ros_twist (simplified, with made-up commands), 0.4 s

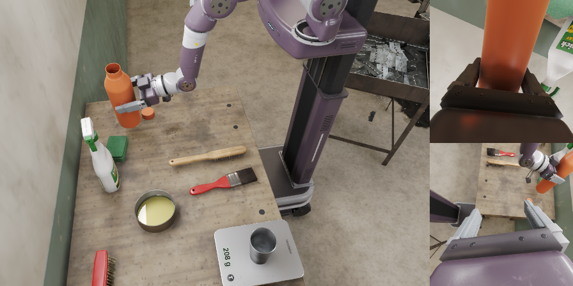R 338 -91 340, 11 67 -73, 93 19 31, 94. L 667 170 191, 97 -3 -23, -1 98 -20, 82. Camera 507 983 882, -12 -63 -76, -98 18 0

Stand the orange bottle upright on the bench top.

right_twist: {linear: {x: 0.000, y: -0.002, z: 0.000}, angular: {x: 0.00, y: 0.00, z: 0.00}}
right_gripper: {position: 0.094}
left_twist: {linear: {x: 0.084, y: -0.186, z: -0.002}, angular: {x: 0.37, y: -0.02, z: -0.34}}
left_gripper: {position: 0.072}
